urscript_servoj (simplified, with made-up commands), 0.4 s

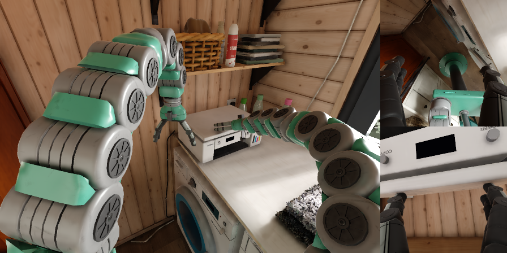R joints -28 12 18 17 24 7 -149, 870 17 182, 71 50 -49, -55 83 6, 126, tips 0 -75 146, 12 75 146, -12 74 147. L joints 5 6 -3 15 6 34 88, 559 214 256, 0 0 -100, 0 -100 0, 126, tips 0 75 145, 12 -74 147, -12 -74 147. Camera 38 22 614, 85 21 -48, 24 -97 0
right: servoj([-0.4944, 0.2087, 0.3148, 0.3023, 0.4270, 0.1230, -2.6030])
right: rq_move(0)
right: set_thumb([0.000, -0.075, 0.146])
right: set_index([0.012, 0.075, 0.146])
right: set_middle([-0.012, 0.074, 0.147])
left: servoj([0.0960, 0.1022, -0.0572, 0.2678, 0.1114, 0.5870, 1.5305])
left: rq_move(0)
left: set_thumb([0.000, 0.075, 0.145])
left: set_index([0.012, -0.074, 0.147])
left: set_middle([-0.012, -0.074, 0.147])

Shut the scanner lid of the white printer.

right: servoj([-0.5019, 0.2119, 0.3250, 0.3020, 0.4287, 0.1242, -2.6063])
right: set_index([0.012, 0.074, 0.147])
